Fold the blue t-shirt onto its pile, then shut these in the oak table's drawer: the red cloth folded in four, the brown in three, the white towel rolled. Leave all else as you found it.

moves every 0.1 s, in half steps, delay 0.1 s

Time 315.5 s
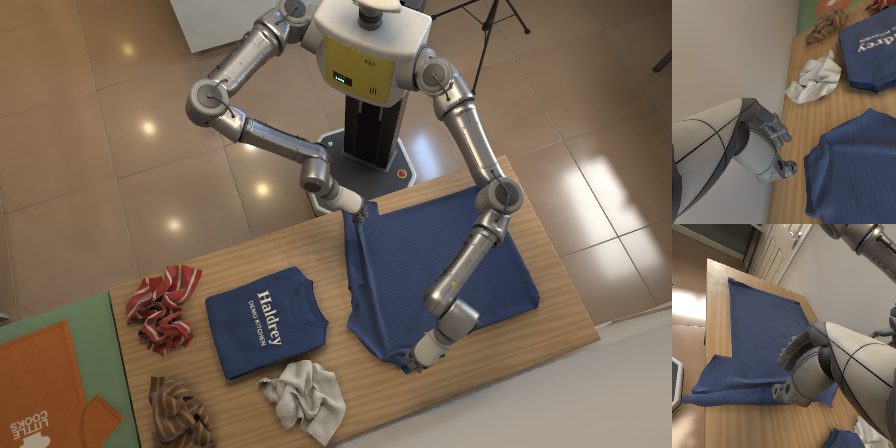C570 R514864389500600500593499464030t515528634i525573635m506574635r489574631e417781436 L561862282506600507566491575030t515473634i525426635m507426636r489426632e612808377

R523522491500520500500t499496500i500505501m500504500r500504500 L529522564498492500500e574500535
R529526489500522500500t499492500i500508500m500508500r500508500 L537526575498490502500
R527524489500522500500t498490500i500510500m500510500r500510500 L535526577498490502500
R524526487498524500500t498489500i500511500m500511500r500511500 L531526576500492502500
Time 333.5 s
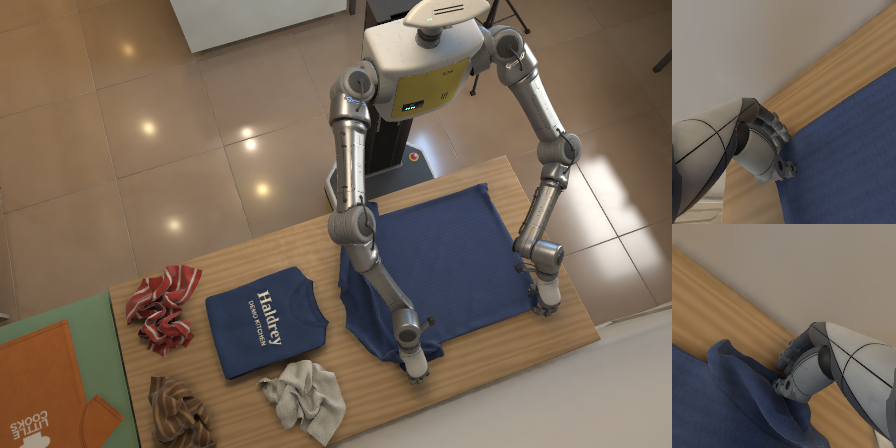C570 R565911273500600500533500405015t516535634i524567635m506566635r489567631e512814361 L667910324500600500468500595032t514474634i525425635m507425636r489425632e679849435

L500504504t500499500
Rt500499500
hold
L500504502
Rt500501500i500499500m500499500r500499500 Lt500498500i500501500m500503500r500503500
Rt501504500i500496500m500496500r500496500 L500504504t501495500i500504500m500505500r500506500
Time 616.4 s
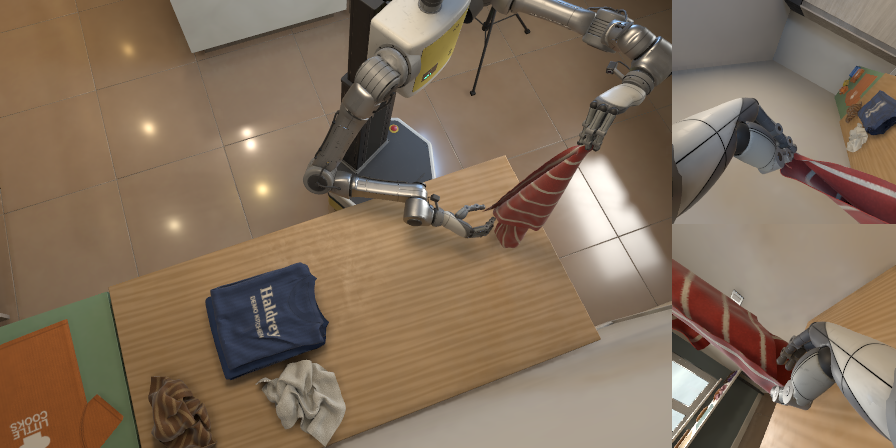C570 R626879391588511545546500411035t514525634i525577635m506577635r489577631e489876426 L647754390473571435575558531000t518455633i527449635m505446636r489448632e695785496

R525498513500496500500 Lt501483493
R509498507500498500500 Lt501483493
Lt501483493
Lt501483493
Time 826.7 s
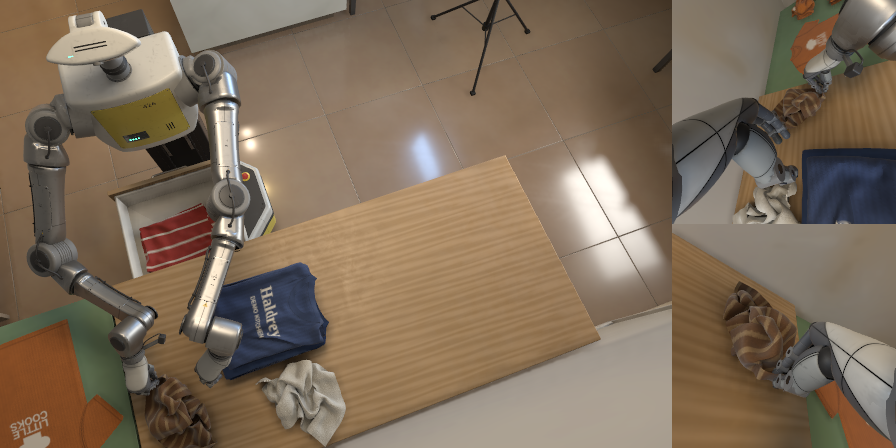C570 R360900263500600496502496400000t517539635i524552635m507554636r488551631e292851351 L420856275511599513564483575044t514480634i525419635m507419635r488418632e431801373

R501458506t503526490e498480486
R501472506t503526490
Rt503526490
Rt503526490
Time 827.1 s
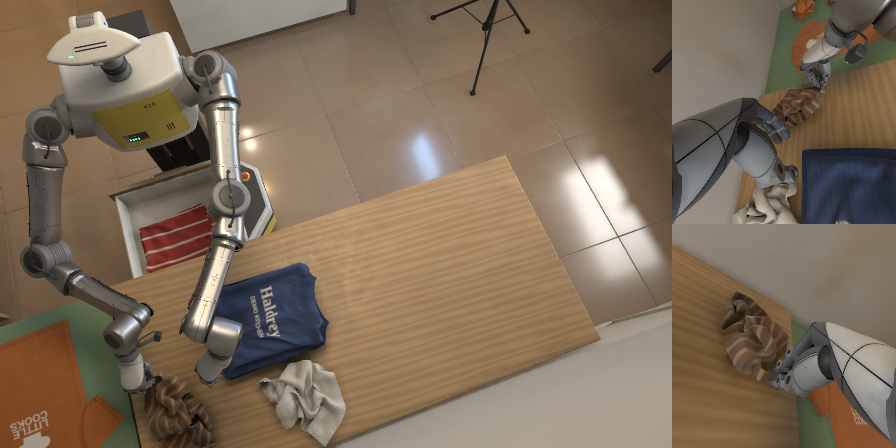C570 R360892264500600496502496400000t517539635i524552635m507554636r488551631e290848349 L420857274511599513564483575044t514480634i525419635m507419635r488418632e431801373

Rt503526490
Rt503526490
Rt503526490
R502482504t503526490 L502496516501498506500t501496500i500503500m500503500r500504500
R501456508498496500500t503526490 L509494527504490515500t500497500i500501500m499500500r500505500
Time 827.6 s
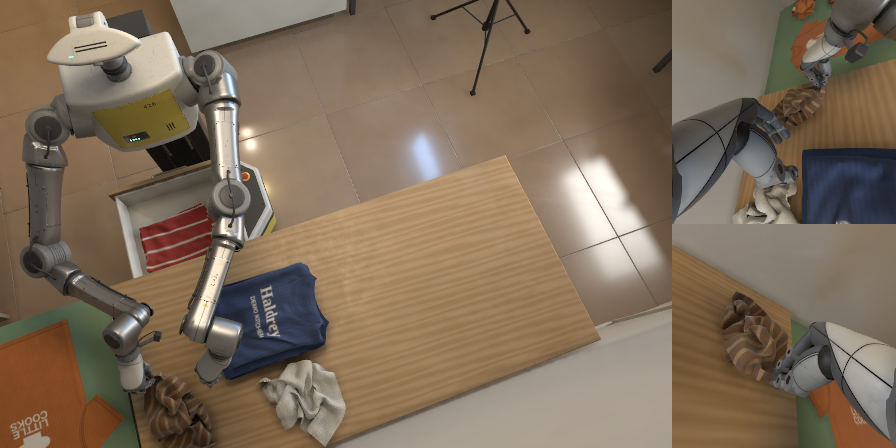C570 R360892264500600496502496400000t517539635i524552635m507554636r488551631e290848349 L420856275511599513564483575044t514480634i525419635m507419635r488418632e431801373

R503438510496494500500t503526490 L516492538506484521500t501490499i499505499m500502500e590536525
R505432513496494502500t503526490 L521492541505484525500t500499500i500502500m500502500e583532530
R503432512496494502500t503526490 L520492537505484527500t500497500i500502500m500501500e561526525
R499432510496494500500t503526490 L514492534505482525500t500491498i500506499m500503499e552526522
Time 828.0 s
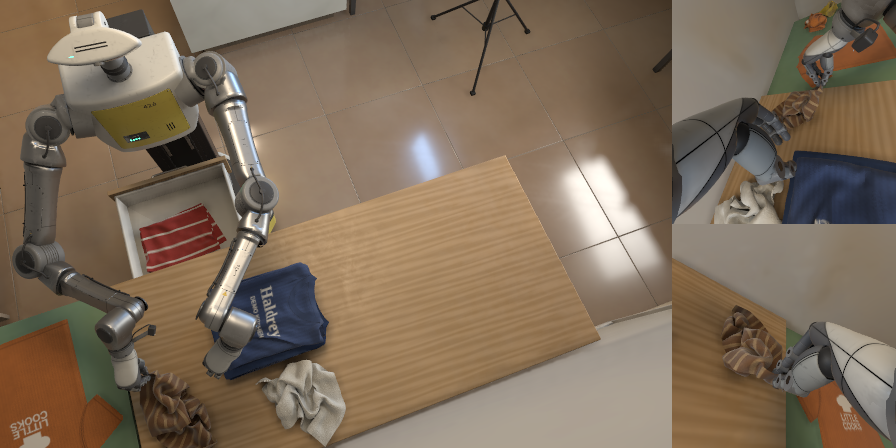C570 R360879265500600493506493400000t517539635i524552635m507554636r488551631e287844347 L422855281494598517558490581035t515473634i525423635m507422635r488423631e448807378

R499432508496494500500t503526490 L512492532505482525500t500501500i500501500m500502500
R501434510496494500500t503526490 L514494532505484525500
R503434510496494500500t503526490 L518494532507484525500i500497501m500500501
R503432510496494500500t503526490 L518494532507484525500
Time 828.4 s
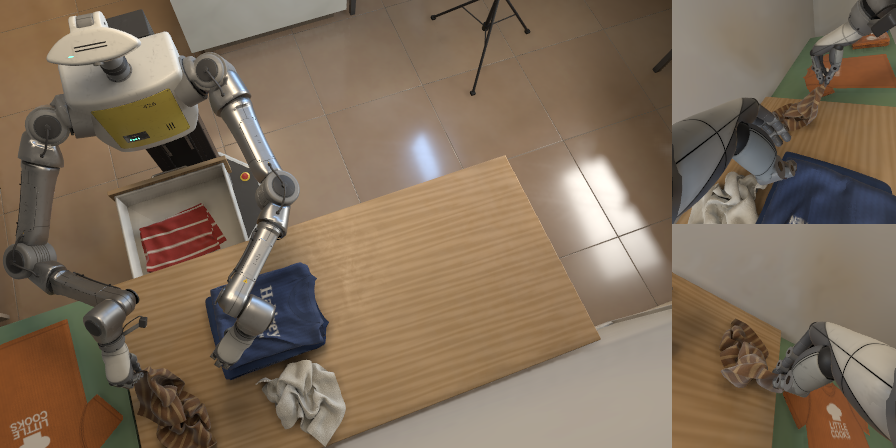C570 R360865267501599489511489401000t517540635i524552635m507554636r488551631e284839345 L424854287474595519548496588033t515473634i525424635m506424635r488423631e461814385

R503432510496494500500t503526490e495468487 L516496532505482525500
R501432510496494500500t503526490 L514496532505482525500
R498430514494492499500t503526490 L509494529505484525500
R496432518492490499500t503526490 L499496524505484523500
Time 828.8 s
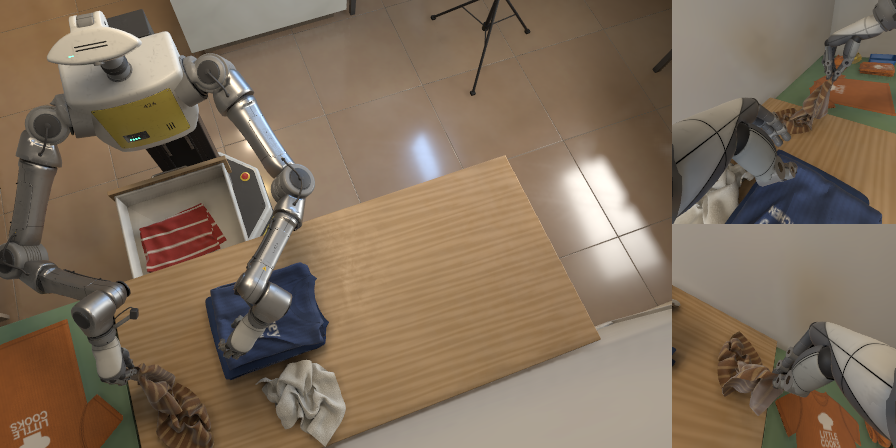C570 R361850268502599486515486402000t517540635i524552635m507553636r488551631e282833343 L427853293455588517536500593035t514475634i525424635m506423635r488423631e471821393

R496432520492490499500t503526490 L491496521503482523500
R496432520490490499500t503526490 L490496519503482523500
R496430520490488499500t503526490 L490498519503482525500
R495430522490488499500t503526490 L491498521503482525500
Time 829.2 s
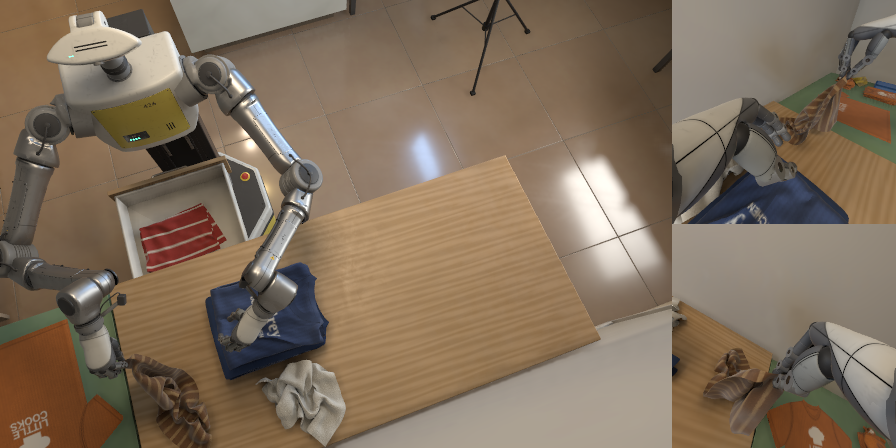C570 R360833272505597478524477406000t517540635i524552635m507553636r488551631e277827342 L424852297437576511521503598035t514475634i525424635m506423635r488423631e477830402

R495430522490490499500t503526490e482470496 L491498521503482523500
R495432522490490499500t503526490 L489498521503482523500
R496432520490488497500t503526490 L487498521503482525500
R496432520490488497500t503526490 L487498521503482525500e508532531
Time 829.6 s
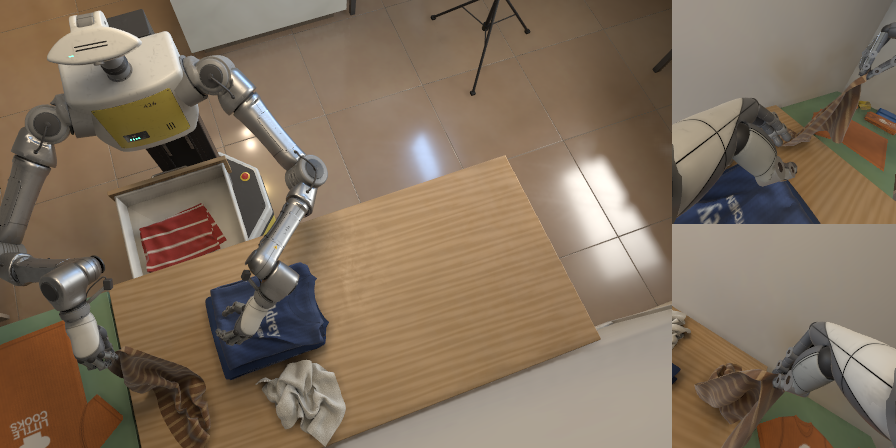C570 R359820276508596472531471409000t517540635i524552635m507554636r488551631e274822341 L422851301425566505509503600035t514475634i525424635m506423635r488423631e479837408

R494430519490488499500t503526490 L490498519503482523500
R495430522490488499500t503526490 L490498519503482523500
R495426522488490499500t503526490 L487498521501482522500
R493420523486490498500t503526490 L483500522500486518500
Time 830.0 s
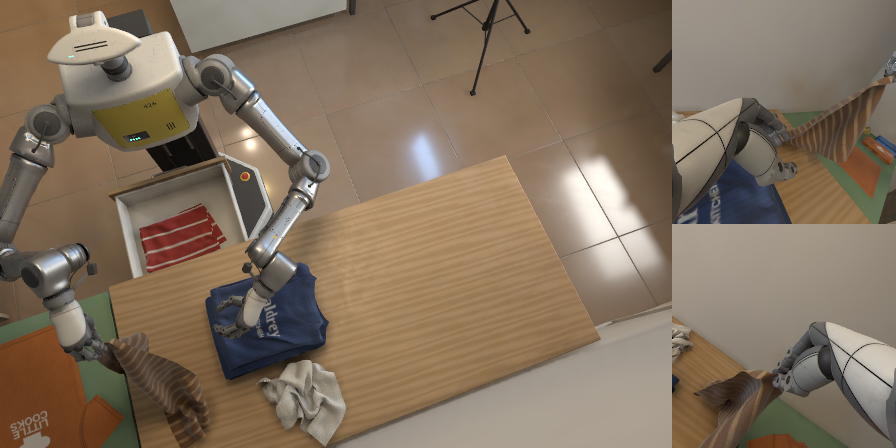C570 R358805279512593465538463415000t517540635i524552635m507553636r488551631e271816341 L419850304415552495494501600035t514475634i525424635m506423635r488423631e481844416

R493416523486490500500t503526490 L481500522498490514500
R493414523484490500500t503526490e492460497 L481498522498490514500
R493414523484490500500t503526490e490458499 L481498522498488514500
R491414523484490500500t503526490 L481498524498488514500
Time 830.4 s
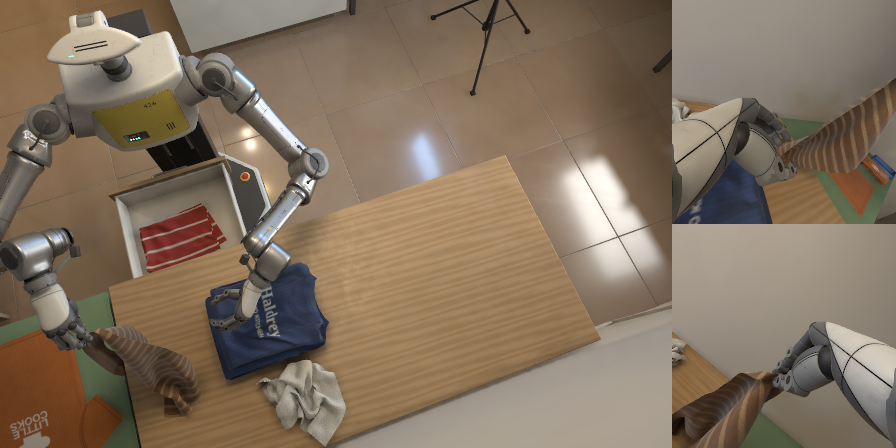C570 R357787283515588455544454423000t517540635i524552635m507554636r488551631e268808341 L415850308410542486485500599035t514475634i525424635m506423635r488423631e480852423

R491414523484490500500t503526490 L481498524496490516500
R493416523486490500500t503526490 L481498522496490516500
R496434520488492499500t503526490 L486498516499492510500
R497468512494496499500t503526490 L493498509500496504500
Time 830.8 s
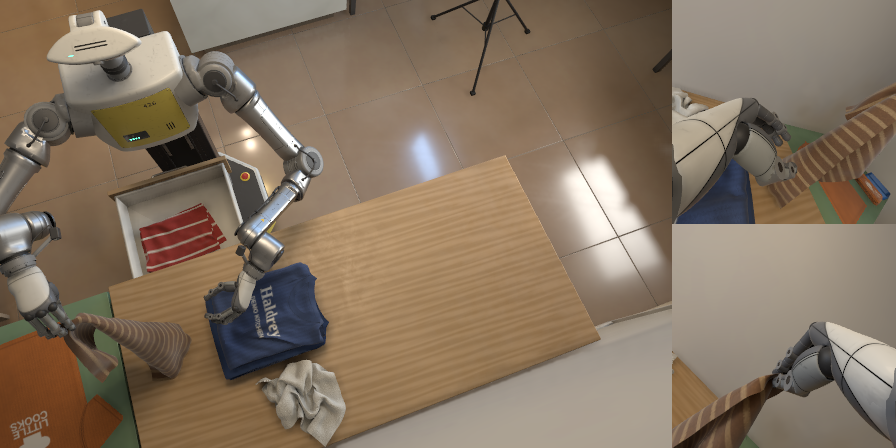C570 R355768287518583447550446432000t517540635i524552635m507554636r488551631e267799341 L411849312408532478477500597035t514475634i525424635m506423635r488423631e476861429

Rt503526490
Rt503526490
Rt503526490
Rt503526490
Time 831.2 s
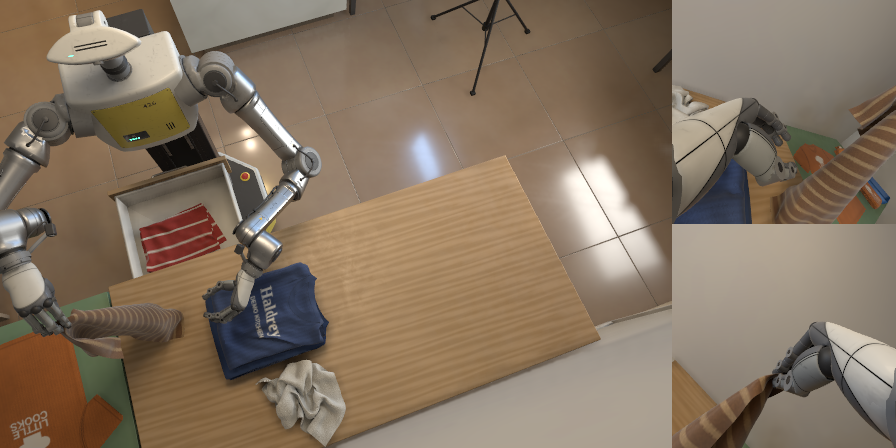C570 R355767288519582446550445434000t517540635i524552635m507554636r488551631e266797341 L411850312408531477476500597035t514475634i525424635m506423635r488423631e474863430

Rt503526490
Rt503526490
Rt503526490
Rt503526490
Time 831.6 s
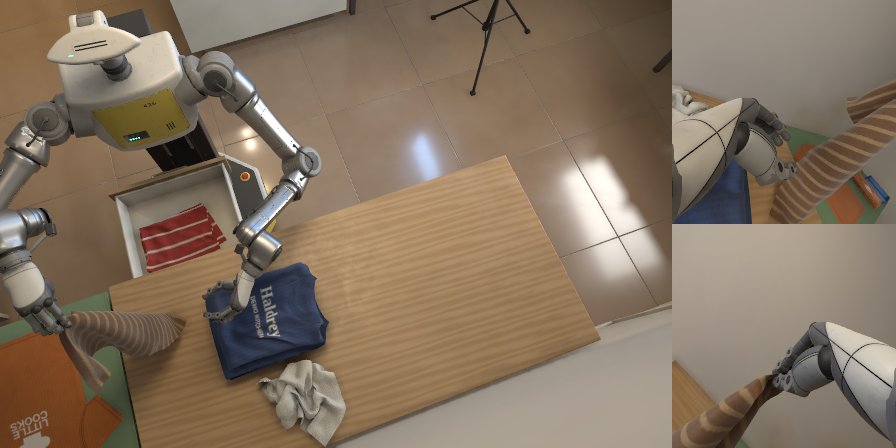C570 R355767288519582446550445434000t517540635i524552635m507554636r488551631e266797341 L411849312408531477476500597035t514475634i525424635m506423635r488423631e474863430

R502498502t503526490
Rt503526490
Rt503526490
Rt503526490
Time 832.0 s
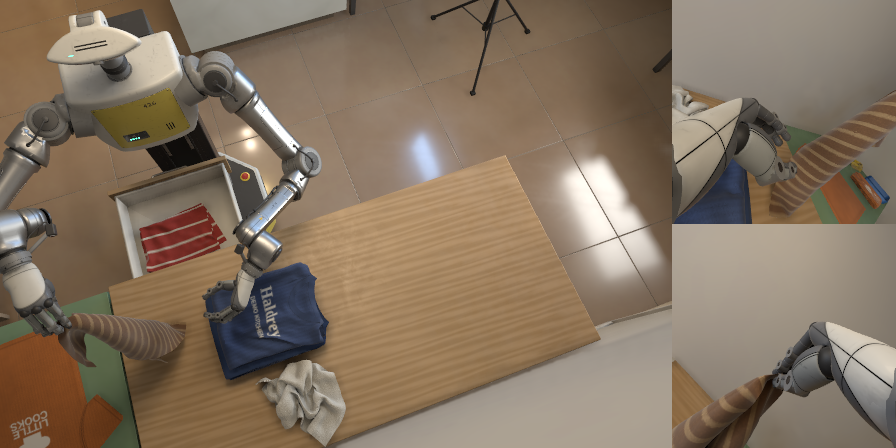C570 R355767288519582446550445434000t517540635i524552635m507554636r488551631e266797341 L411849312408531477476500597035t514475634i525424635m506423635r488423631e474863430

Rt503526490
Rt503526490
Rt503526490
Rt503526490
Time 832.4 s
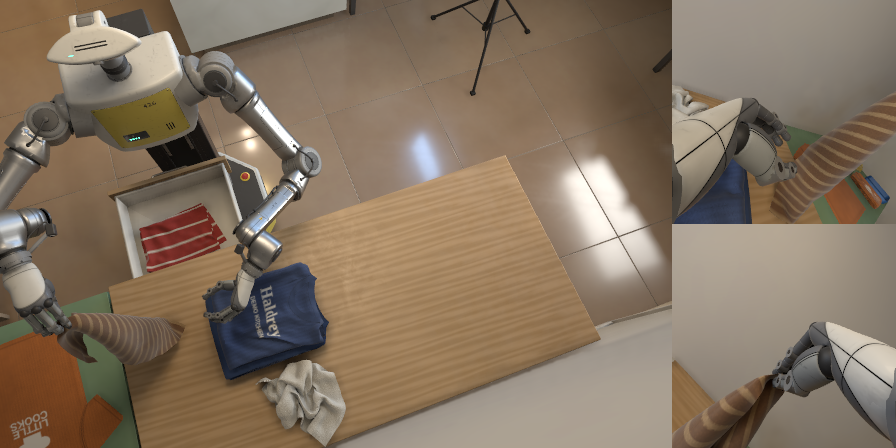C570 R355767288519582446550445434000t517540635i524552635m507554636r488551631e266797341 L411849312408531477476500597035t514475634i525424635m506423635r488423631e474863430

Rt503526490
Rt503526490
Rt503526490
Rt503526490
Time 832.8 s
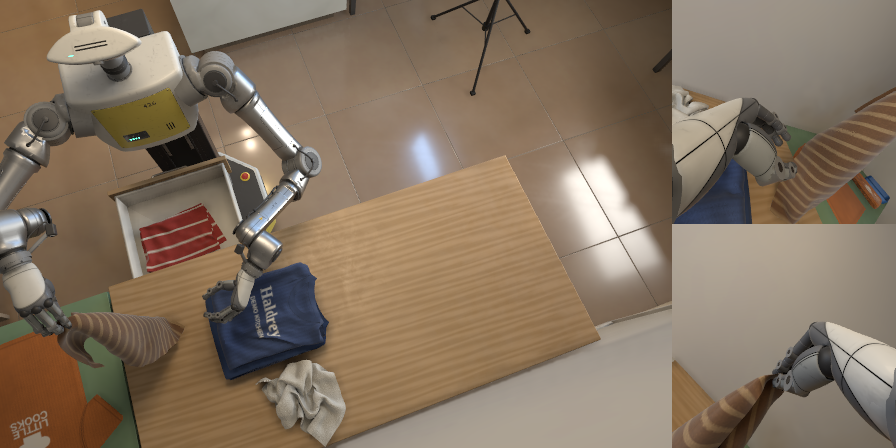C570 R355767288519582446550445434000t517540635i524552635m507554636r488551631e266797341 L411849312408531477476500597035t514475634i525424635m506423635r488423631e474863430

Rt503526490
Rt503526490
Rt503526490
Rt503526490
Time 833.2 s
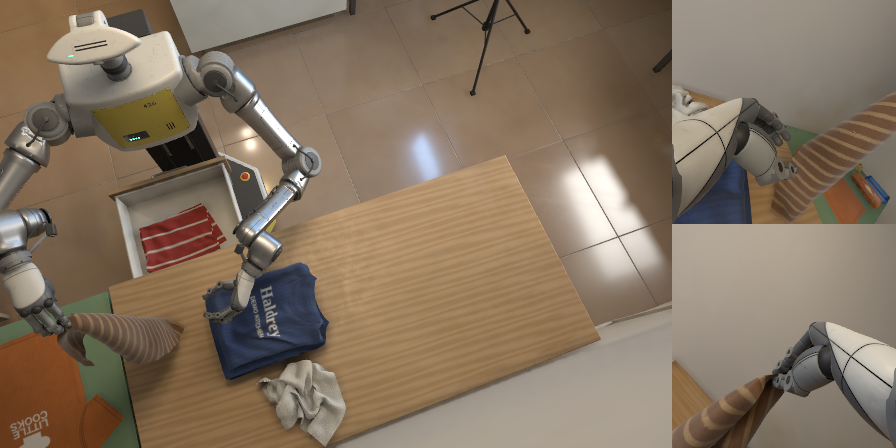C570 R355767288519582446550445434000t517540635i524552635m507554636r488551631e266797341 L411849312408531477476500597035t514475634i525424635m506423635r488423631e474863430

Rt503526490
Rt503526490
Rt503526490
Rt503526490
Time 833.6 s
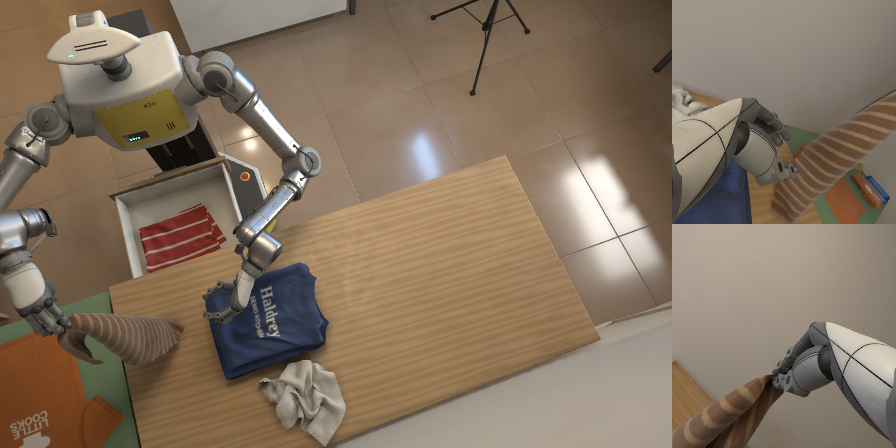C570 R355767288519582446550445434000t517540635i524552635m507554636r488551631e266797341 L411849312408531477476500597035t514475634i525424635m506423635r488423631e474863430

Rt503526490
Rt503526490
Rt503526490
Rt503526490
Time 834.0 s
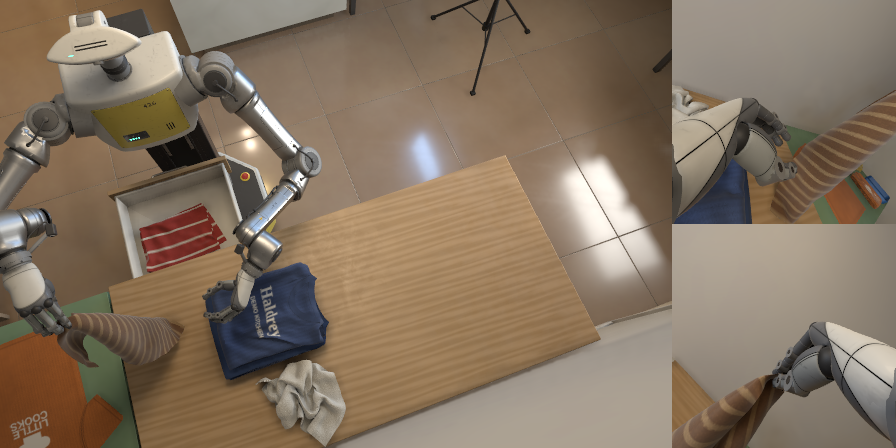C570 R355767288519582446550445434000t517540635i524552635m507554636r488551631e266797341 L411849312408531477476500597035t514475634i525424635m506423635r488423631e474863430

Rt503526490
Rt503526490
Rt503526490
Rt503526490
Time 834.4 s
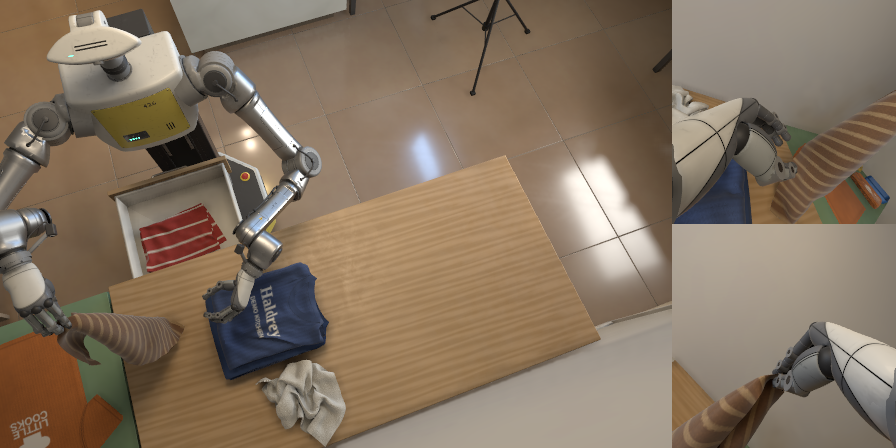C570 R355767288519582446550445434000t517540635i524552635m507554636r488551631e266797341 L411849312408531477476500597035t514475634i525424635m506423635r488423631e474863430

Rt503526490
Rt503526490
Rt503526490
Rt503526490
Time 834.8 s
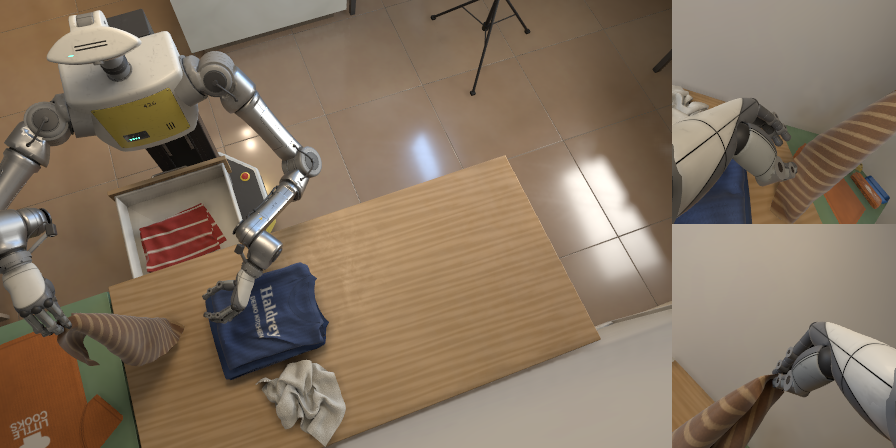C570 R355767288519582446550445434000t517540635i524552635m507554636r488551631e266797341 L411849312408531477476500597035t514475634i525424635m506423635r488423631e474863430

Rt503526490
Rt503526490
Rt503526490
Rt503526490
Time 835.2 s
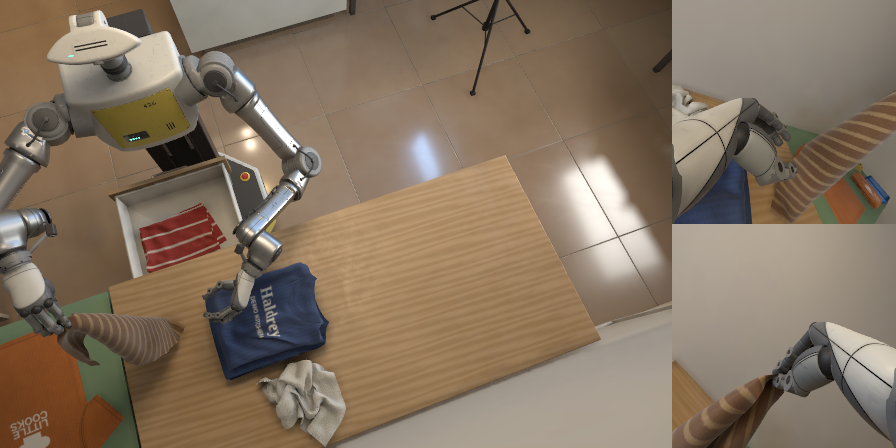C570 R355767288519582446550445434000t517540635i524552635m507554636r488551631e266797341 L411849312408531477476500597035t514475634i525424635m506423635r488423631e474863430

Rt503526490
Rt503526490
Rt503526490
Rt503526490
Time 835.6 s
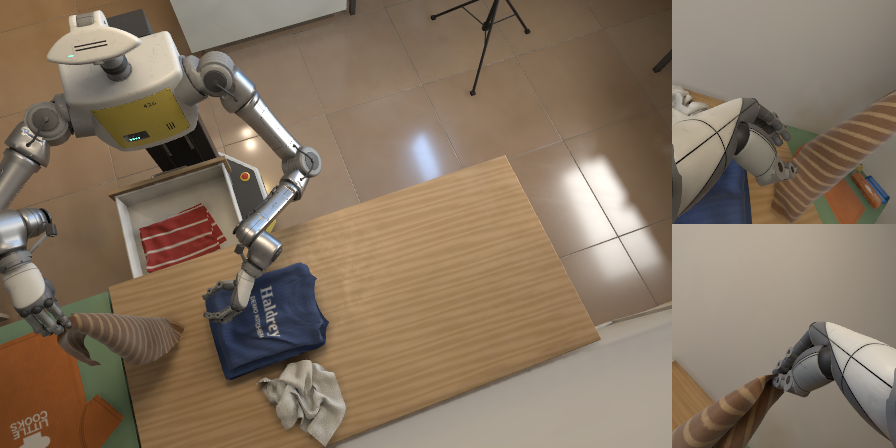C570 R355767288519582446550445434000t517540635i524552635m507554636r488551631e266797341 L411849312408531477476500597035t514475634i525424635m506423635r488423631e474863430

Rt503526490
Rt503526490
Rt503526490
Rt503526490
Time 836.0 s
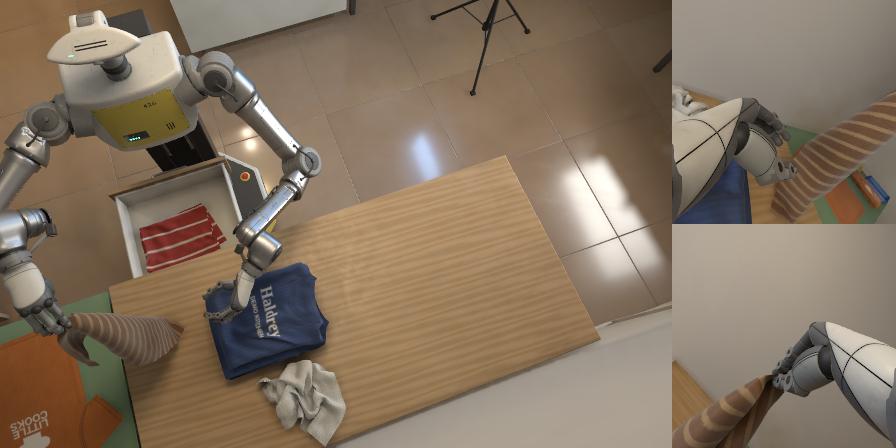C570 R355767288519582446550445434000t517540635i524552635m507554636r488551631e266797341 L411849312408531477476500597035t514475634i525424635m506423635r488423631e474863430

Rt503526490
Rt503526490
Rt503526490
Rt503526490
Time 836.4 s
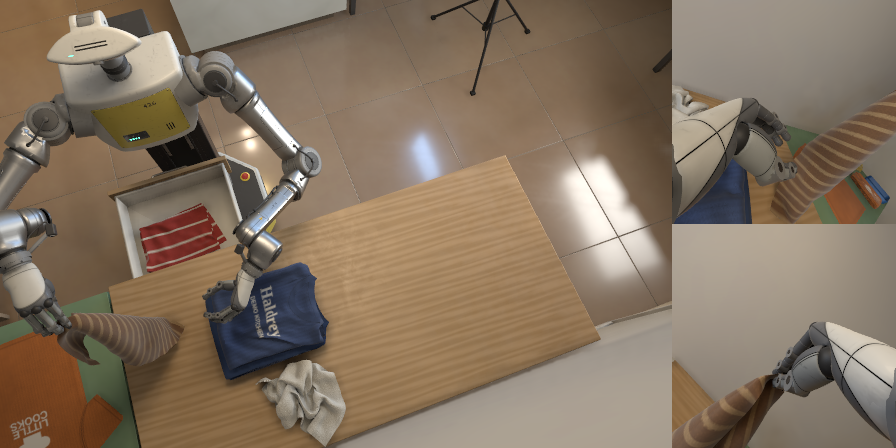C570 R355767288519582446550445434000t517540635i524552635m507554636r488551631e266797341 L411849312408531477476500597035t514475634i525424635m506423635r488423631e474863430

Rt503526490
Rt503526490
Rt503526490
Rt503526490
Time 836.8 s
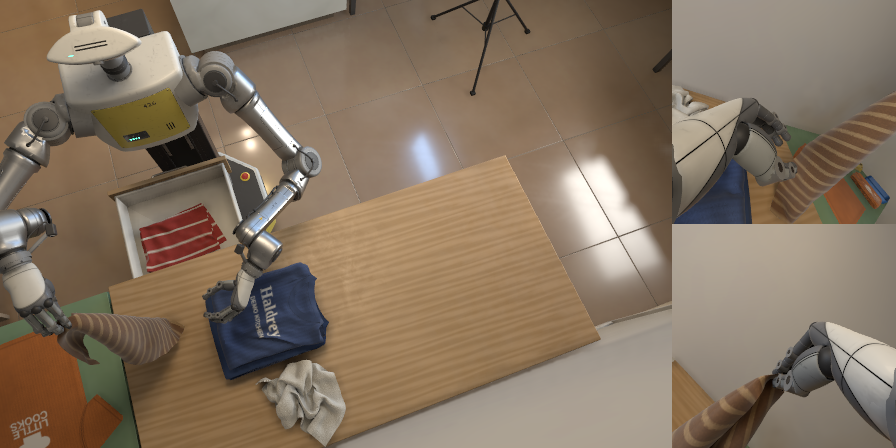C570 R355767288519582446550445434000t517540635i524552635m507554636r488551631e266797341 L411849312408531477476500597035t514475634i525424635m506423635r488423631e474863430

Rt503526490
Rt503526490
Rt503526490
Rt503526490
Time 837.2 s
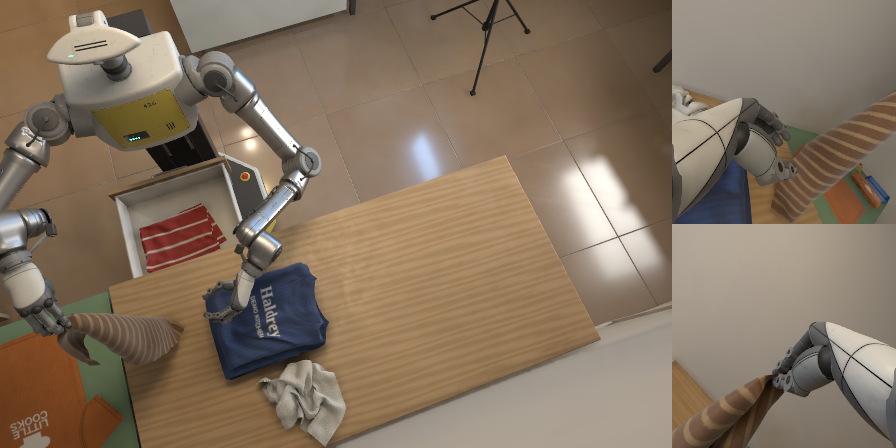C570 R355767288519582446550445434000t517540635i524552635m507554636r488551631e266797341 L411849312408531477476500597035t514475634i525424635m506423635r488423631e474863430

Rt503526490
Rt503526490
Rt503526490
Rt503526490
